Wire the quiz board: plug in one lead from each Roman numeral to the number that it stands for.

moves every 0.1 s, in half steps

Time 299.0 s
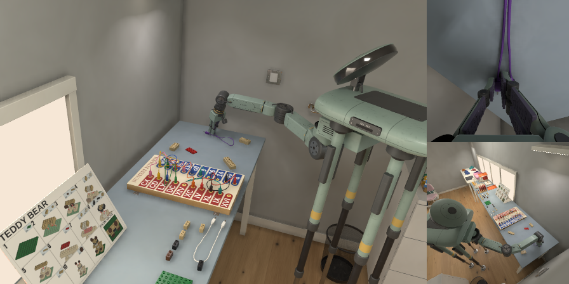C528 R517738734484597521421500439011e609681685

R498448494491502497500
R498430488484506495500
R500418475481508491500
R500410460478508490500
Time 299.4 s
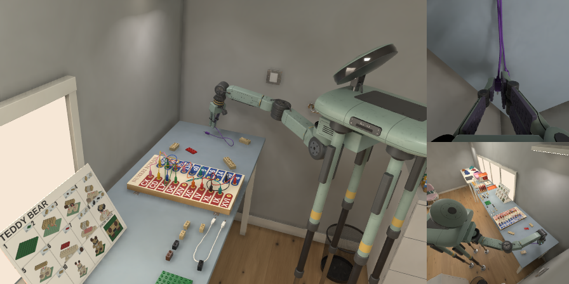C528 R517726732487598513419497441011e603674681

R501412443476506491500
R501412430474508491500
R503422422476508491500
R502432413476508491500
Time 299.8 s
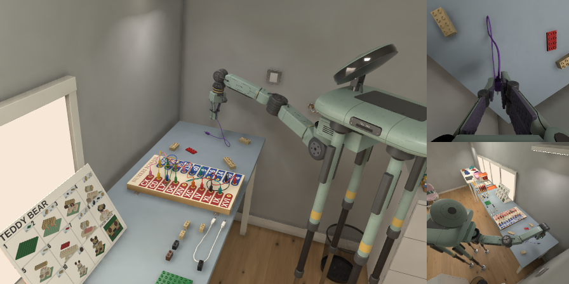C528 R517705718494600495415492447011e596666676

R504452411476508489500
R505470408474508489500
R503488409474508491500
R504496411474508491500e513496507
